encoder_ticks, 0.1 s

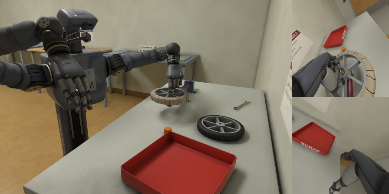R joints 126 51 -96 106 87 -84 56, 530 -209 222, 0 0 -100, 100 0 0, 96, tips 15 -12 123, 21 106 124, 4 106 125, -13 107 122, -28 104 102. L joints 133 83 -116 120 107 -62 -5, 444 291 113, 3 -3 -100, -73 68 -5, 2, tips 17 -34 106, 19 -58 108, 7 -45 63, -10 -43 56, -22 -42 51. Torso joints 500. Base. Camera 1069 -427 434, -70 62 -35, 66 75 0
3478,2626,960,3257,3042,1094,2682,96,15,-12,123,21,106,124,4,106,125,-13,107,122,-28,104,102,3560,2987,731,3418,3262,1338,1990,2,17,-34,106,19,-58,108,7,-45,63,-10,-43,56,-22,-42,51,500,0,0,2048

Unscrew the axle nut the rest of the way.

3478,2627,960,3257,3042,1094,2681,96,15,-12,123,21,106,124,4,106,125,-13,107,122,-28,104,102,3571,2991,746,3517,3046,1298,2381,0,18,-39,103,20,-50,104,7,-45,64,-10,-43,57,-22,-42,51,500,0,0,2048
